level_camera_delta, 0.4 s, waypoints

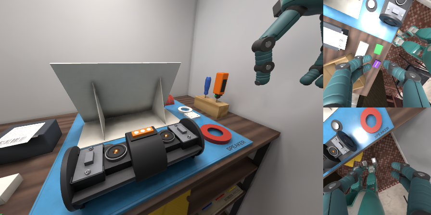R 216 23 190, 0 100 -1, 100 0 -7, 66, tips 0 -42 145, 12 41 147, -12 41 147. L -298 24 102, 2 100 -1, 70 -2 -71, 25, tips 0 22 145, 12 -20 147, -12 -21 147. Base. Head -9 23. Camera 1078, 0 39 92, 100 0 0

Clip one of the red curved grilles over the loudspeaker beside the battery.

R500500500500499500501t500500500i500501500m500500500 L500500501502500501501t500500500i500500500m500499500 B499464633
